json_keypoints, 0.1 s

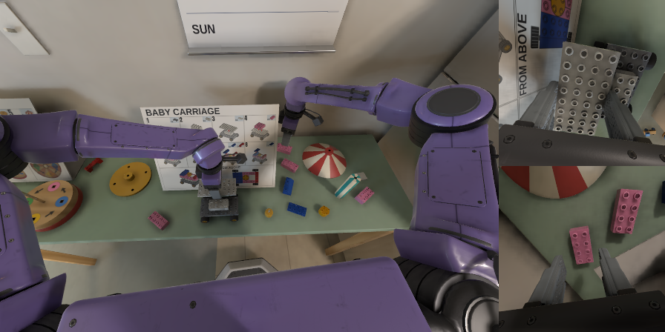R 592 -220 79, 0 0 -100, -88 47 0, 46. L 413 64 73, 0 1 -100, -100 7 0, 63. Base. Camera 121 -9 619, 55 -7 -83, -12 -99 0
{"right": {"points": [592.0, -219.6, 198.5, 621.4, -235.5, 78.6, 562.9, -204.2, 78.4]}, "left": {"points": [413.2, 63.1, 193.2, 371.4, 67.3, 73.4, 454.1, 61.5, 73.0]}, "base": [0.0, 0.0, 0.000]}

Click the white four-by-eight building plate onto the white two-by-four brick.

{"right": {"points": [591.9, -219.6, 198.6, 621.2, -235.5, 78.7, 562.7, -204.2, 78.5]}, "left": {"points": [384.1, 62.7, 194.1, 347.9, 66.5, 74.2, 419.4, 61.5, 73.9]}, "base": [0.1, 0.0, 0.001]}
